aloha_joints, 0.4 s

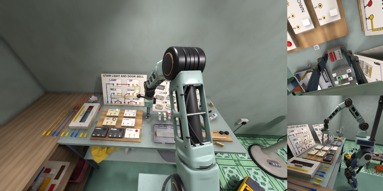R joints -9 39 7 101 -6 40 -68, 520 124 62, 1 0 -100, 100 -4 1, 61. Torso joints 351. Base. Camera 5 139 696, 76 4 -65, 5 -100 0
[-0.157, 0.673, 0.119, 1.764, -0.111, 0.704, -1.194, 0.44, 0.351, 0.000, 0.000, 0.000]

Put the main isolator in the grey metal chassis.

[-0.157, 0.678, 0.118, 1.765, -0.113, 0.697, -1.193, 0.24, 0.351, 0.000, 0.000, 0.000]
